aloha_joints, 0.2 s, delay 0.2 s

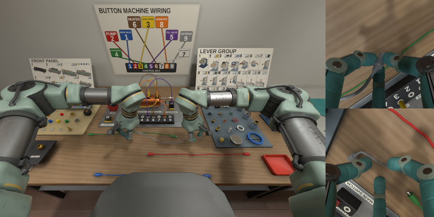R joints 89 28 -96 113 -141 126 126, 438 -158 65, 2 -30 -96, -9 95 -30, 24, tips 0 -21 147, 17 10 147, -17 10 147. L joints 92 31 -97 115 -137 127 129, 431 176 84, 0 30 -96, 1 96 30, 9, tips 0 13 144, 10 -7 145, -10 -8 145. Torso joints 307. Base. Head 0 42. Camera 110 0 548, 73 0 -68, 0 -100 0
[1.609, 0.539, -1.686, 2.015, -2.398, 2.208, 2.257, 0.06, 0.000, 0.013, 0.144, 0.010, -0.007, 0.145, -0.010, -0.008, 0.145, 1.558, 0.489, -1.681, 1.978, -2.454, 2.204, 2.192, 0.17, 0.000, -0.021, 0.147, 0.017, 0.010, 0.147, -0.017, 0.010, 0.147, 0.307, 0.000, 0.000, 0.000, -0.001, 0.741]

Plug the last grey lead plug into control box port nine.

[1.609, 0.539, -1.686, 2.015, -2.398, 2.208, 2.257, 0.00, -0.001, 0.010, 0.142, -0.005, -0.003, 0.136, 0.007, -0.003, 0.136, 1.602, 0.546, -1.745, 2.062, -2.468, 2.081, 1.936, 0.17, 0.000, -0.020, 0.147, 0.017, 0.010, 0.147, -0.018, 0.010, 0.147, 0.307, 0.000, 0.000, 0.000, -0.001, 0.741]
